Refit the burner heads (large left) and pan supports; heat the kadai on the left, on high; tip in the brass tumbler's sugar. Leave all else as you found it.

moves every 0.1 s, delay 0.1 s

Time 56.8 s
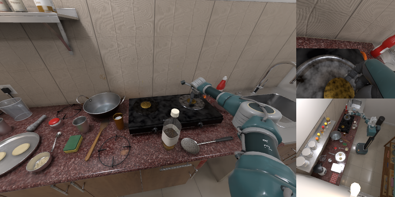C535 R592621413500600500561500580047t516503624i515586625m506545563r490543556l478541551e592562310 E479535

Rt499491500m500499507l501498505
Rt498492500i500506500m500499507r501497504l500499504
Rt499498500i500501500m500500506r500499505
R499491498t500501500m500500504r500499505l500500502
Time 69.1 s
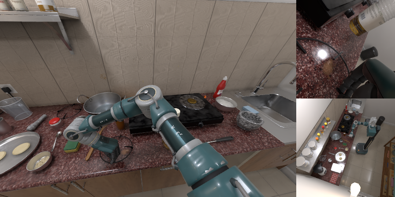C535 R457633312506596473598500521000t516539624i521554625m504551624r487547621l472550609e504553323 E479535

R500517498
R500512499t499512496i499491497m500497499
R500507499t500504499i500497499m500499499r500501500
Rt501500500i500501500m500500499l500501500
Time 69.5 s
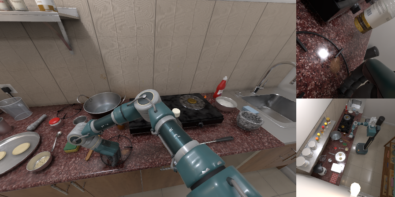C535 R457640311506596473598500522000t515538624i520554625m504552625r488546620l472550609e503558323 E479535

Rt501499500i500502500m500501499r500503501l500502500
Rt501499499i500502500m500502499r500503501l500503500
Rt500498500i500503500m500502500r500504500l500503500
Rt500494500i500506500m500507500r499507500l500505500
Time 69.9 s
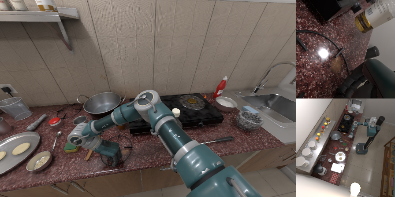C535 R457640311506596473598500522003t516537624i521556625m504554624r488549621l472553609e503558323 E479535

Rt499492500i500508500m500510501r500515500l500511500
Rt499494500i500507500m500509501
Rr500510501l500507500
Rr500504501l501506500
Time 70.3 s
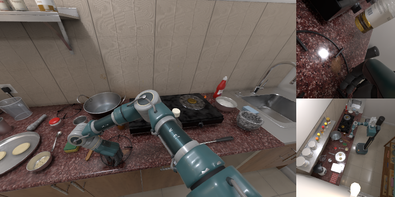C535 R457640311506596473598500522020t515529624i521564625m504564625r487563621l472563609e503558323 E479535

Rm500501500
hold
hold
hold
R500490497504502501500
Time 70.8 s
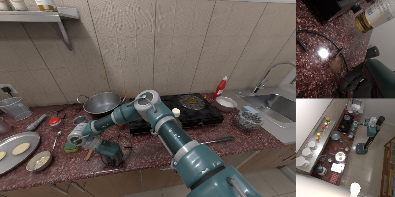C535 R457640311506596473598500522022t515529624i521565625m504565625r487566622l473568609e503558323 E479535

R501481495507503501500
R501473493510504502500
R501472492511504502500
R501475493510504502500
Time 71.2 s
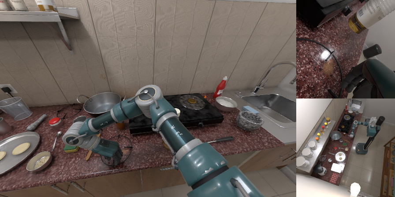C535 R457632310503599483598500518022t515529624i521565625m504565625r487566622l473568609e504553323 E479535

R501482495507503501500
R500491497
hold
hold
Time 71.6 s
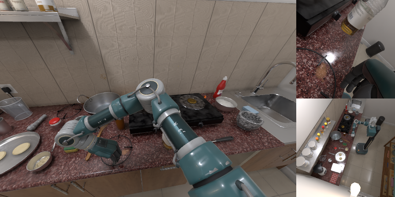C535 R457626310501600491599500514022t515529624i521565625m504565625r487566622l473568609e505547323 E479535

hold
R500509502495500499500
R500518505489500498500
R500525507486501498500
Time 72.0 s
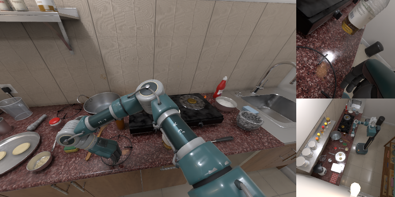C535 R457628310502599487599500514022t515529624i521565625m504565625r487566622l473568609e505548323 E479535

R500526506488500498500
R500524502493500499500
R500521500
R499516499
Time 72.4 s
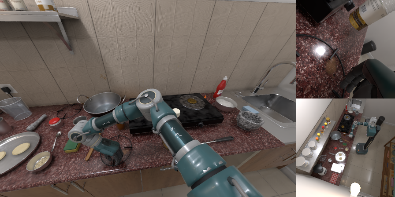C535 R457638311504596473599500514022t515529624i521565625m504565625r487566622l473568609e504557323 E479535

R500513499
hold
R499507498i501501501
hold
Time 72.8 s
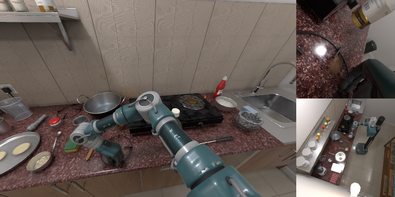C535 R457641312504596474599499514021t515529624i520564624m504565625r487566622l473568609e503560324 E479535

hold
R499501498499500501500
R499497498i502502501
R499497498i502502501
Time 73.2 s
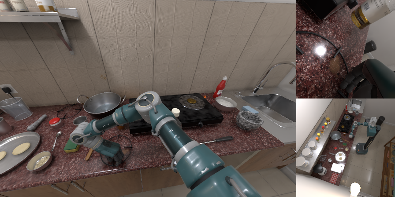C535 R457641312505596473599499514021t515529624i521565625m504565625r487566622l473568609e503560324 E479535

Ri501502501
R500498498i499500500
hold
hold
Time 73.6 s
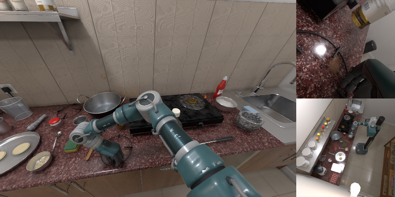C535 R457640311504596473599500514022t515529624i521566626m504565625r487566622l473568609e504559323 E479535

Rt500502501i500496500m500497500r500497500l500497500
Rt500504501i500494500m500495500r500494500l500495500
Rt500504500i500494500m500495500l500495500
Rt500506500i500493500m500495500r500494500l500495500
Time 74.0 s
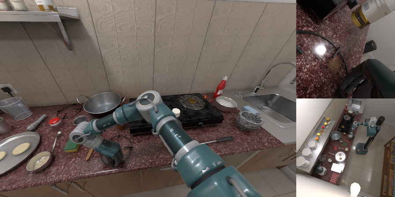C535 R457640311504596473599500514015t515531625i521561626m504562625r487561622l473564609e504559323 E479535

Rt500506500i500494500m500495500r500494500l500495500
Rt500505500i500493500m500495500r500494500l500495500
Rt500506500i500494500m500495500r500494500l500495500
Rt500500499m500495500l500495500
